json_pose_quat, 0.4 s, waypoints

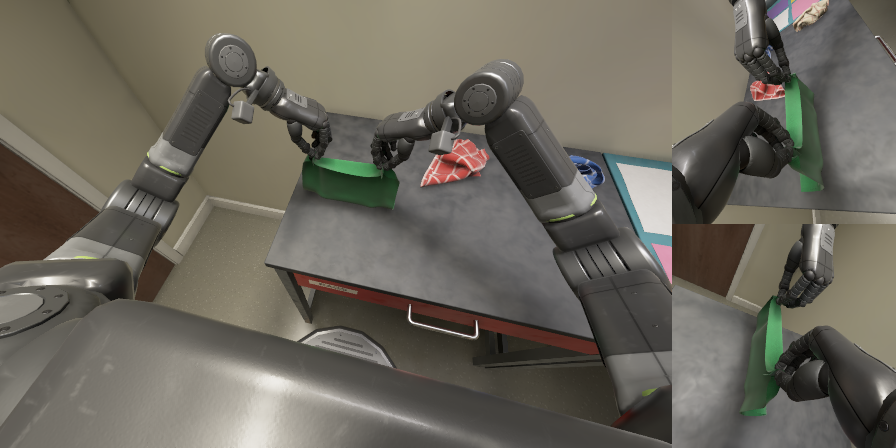R 467 5 1014, 1 5 -100, 33 94 5, 0, tips 16 46 122, 20 58 125, 4 55 124, -12 52 121, -28 54 109. L 467 168 1014, 1 -5 -100, -33 94 -5, 0, tips 16 -45 122, 22 -56 125, 4 -54 125, -13 -51 122, -28 -52 110. Base. Head 14 58. Camera 67 17 1409, 50 13 -86, 24 -97 0
{"right": {"position": [0.467, 0.005, 1.014], "rotation": [0.001, 0.168, 0.985, 0.025], "gripper": 0.000, "thumb": [0.016, 0.046, 0.122], "index": [0.020, 0.058, 0.125], "middle": [0.004, 0.055, 0.124], "ring": [-0.012, 0.052, 0.121], "little": [-0.028, 0.054, 0.109]}, "left": {"position": [0.467, 0.168, 1.014], "rotation": [0.002, -0.169, 0.985, -0.027], "gripper": 0.000, "thumb": [0.016, -0.045, 0.122], "index": [0.022, -0.056, 0.125], "middle": [0.004, -0.054, 0.125], "ring": [-0.013, -0.051, 0.122], "little": [-0.028, -0.052, 0.110]}, "base": [0.000, 0.000, 0.000], "head": [0.238, 1.009]}

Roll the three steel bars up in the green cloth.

{"right": {"position": [0.522, 0.005, 1.006], "rotation": [0.007, 0.203, 0.979, 0.027], "thumb": [0.018, 0.056, 0.117], "index": [0.020, 0.046, 0.121], "middle": [0.004, 0.052, 0.123]}, "left": {"position": [0.522, 0.168, 1.006], "rotation": [0.004, -0.204, 0.979, -0.027], "thumb": [0.017, -0.056, 0.117], "index": [0.021, -0.046, 0.121], "middle": [0.004, -0.051, 0.123]}}
